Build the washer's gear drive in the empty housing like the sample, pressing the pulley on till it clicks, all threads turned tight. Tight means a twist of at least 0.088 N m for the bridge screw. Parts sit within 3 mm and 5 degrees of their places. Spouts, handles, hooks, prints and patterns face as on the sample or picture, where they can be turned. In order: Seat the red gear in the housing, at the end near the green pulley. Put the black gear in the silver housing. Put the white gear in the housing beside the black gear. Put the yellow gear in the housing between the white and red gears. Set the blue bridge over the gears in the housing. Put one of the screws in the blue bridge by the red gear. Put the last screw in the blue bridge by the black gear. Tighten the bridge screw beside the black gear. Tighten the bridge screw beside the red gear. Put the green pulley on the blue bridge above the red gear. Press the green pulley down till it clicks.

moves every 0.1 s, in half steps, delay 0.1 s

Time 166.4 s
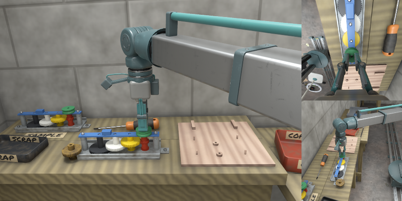C520 R489576409499600501506499600016e503521388

R500540500497498498539
R500534500
R500532500
R500532500498500499500
hold
hold
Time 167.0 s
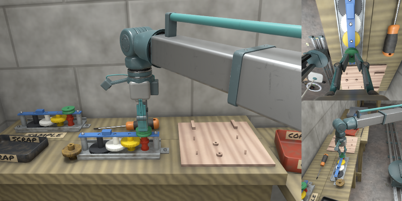C520 R489576409500600501506499600033e502522388

hold
hold
hold
hold
R500512500500500500497
hold
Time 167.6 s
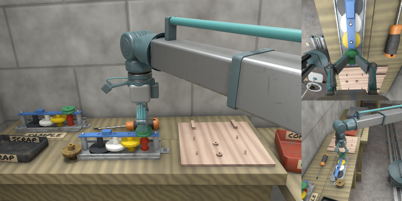C520 R489578409500600500506500600048e503523388

hold
R502516501
R502518501
hold
hold
